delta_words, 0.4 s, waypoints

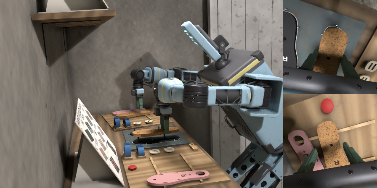R -44 489 2070, 0 100 -1, 26 0 -97, 69. L 85 496 1564, 0 100 0, 21 0 -98, 58. Base. Camera 559, -1 19 98, 100 6 0

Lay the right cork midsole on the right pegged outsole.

R down 20 cw 1 L down 6 tipaway 0 close 6 B500500500
